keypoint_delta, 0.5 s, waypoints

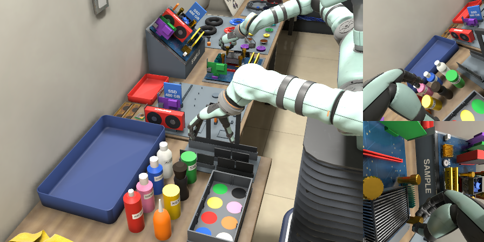R 182 778 1646, 2 82 58, -100 0 4, 10, tips 12 27 104, 20 49 105, 6 50 105. L 56 607 771, 6 100 -2, 94 -6 -33, 81, tips 13 10 103, 18 -89 104, 3 -90 105. Base. Camera 841, -2 58 81, 100 4 0

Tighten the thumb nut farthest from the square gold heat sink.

R473499506540501481562501495t507539476i497483492m497478487 L500500500 B500500500
